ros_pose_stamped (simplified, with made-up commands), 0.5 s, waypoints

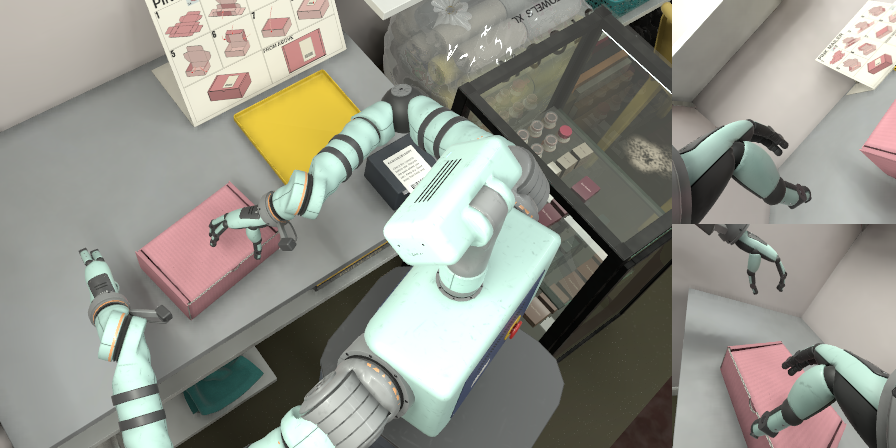R 417 51 985, -2 27 -96, 93 37 9, 72, tips 13 -3 105, 17 82 106, 3 82 105. L 547 260 1031, 46 -19 -87, -80 34 -50, 54, tips 12 -6 104, 18 -73 105, 4 -72 105. Base. Camera -78 547 2340, 24 -42 -87, -79 -60 7
right_pose: {position: {x: 0.4167, y: 0.0511, z: 0.9849}, orientation: {x: -0.553, y: -0.822, z: -0.109, w: 0.084}}
right_gripper: {position: 0.0722}
right_thumb: {thumb_x: 0.0130, thumb_y: -0.0031, thumb_z: 0.1049}
right_index: {index_x: 0.0175, index_y: 0.0818, index_z: 0.1056}
right_middle: {middle_x: 0.0031, middle_y: 0.0815, middle_z: 0.1051}
left_pose: {position: {x: 0.5468, y: 0.2598, z: 1.0312}, orientation: {x: -0.535, y: 0.805, z: -0.215, w: 0.143}}
left_gripper: {position: 0.0535}
left_thumb: {thumb_x: 0.0124, thumb_y: -0.0064, thumb_z: 0.1044}
left_index: {index_x: 0.0182, index_y: -0.0728, index_z: 0.1049}
left_middle: {middle_x: 0.0038, middle_y: -0.0722, middle_z: 0.1051}
base: {forward: 0.0000, left: 0.0000, turn_left: 0.000}

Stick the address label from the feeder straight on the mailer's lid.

right_pose: {position: {x: 0.4136, y: 0.0509, z: 0.9869}, orientation: {x: -0.553, y: -0.822, z: -0.110, w: 0.086}}
right_gripper: {position: 0.0716}
right_thumb: {thumb_x: 0.0132, thumb_y: -0.0022, thumb_z: 0.1050}
right_middle: {middle_x: 0.0032, middle_y: 0.0812, middle_z: 0.1053}
left_pose: {position: {x: 0.5433, y: 0.2597, z: 1.0331}, orientation: {x: -0.534, y: 0.805, z: -0.215, w: 0.144}}
left_gripper: {position: 0.0540}
left_thumb: {thumb_x: 0.0126, thumb_y: -0.0061, thumb_z: 0.1044}
left_index: {index_x: 0.0182, index_y: -0.0730, index_z: 0.1049}
left_middle: {middle_x: 0.0038, middle_y: -0.0724, middle_z: 0.1051}
base: {forward: -0.0693, left: 0.0589, turn_left: -0.186}
